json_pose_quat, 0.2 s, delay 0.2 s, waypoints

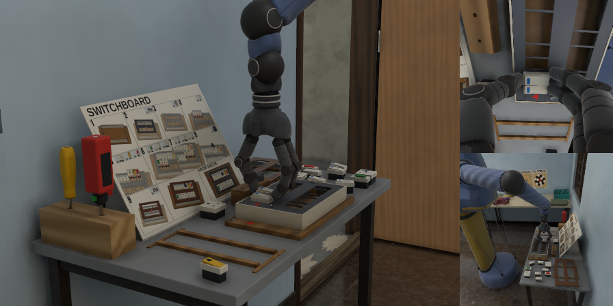R 686 -212 73, -1 1 -100, -100 8 1, 39, tips 0 -32 176, 15 30 178, -15 30 178. Camera 136 995 467, 46 -86 -23, -88 -47 -2
{"arm": {"position": [0.686, -0.212, 0.073], "rotation": [0.001, 0.677, -0.736, -0.005], "gripper": 0.039, "thumb": [0.000, -0.032, 0.176], "index": [0.015, 0.030, 0.178], "middle": [-0.015, 0.030, 0.178]}}

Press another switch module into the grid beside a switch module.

{"arm": {"position": [0.686, -0.212, 0.071], "rotation": [0.001, 0.676, -0.736, -0.004], "gripper": 0.025, "thumb": [0.000, -0.026, 0.175], "index": [0.015, 0.025, 0.176], "middle": [-0.015, 0.024, 0.177]}}
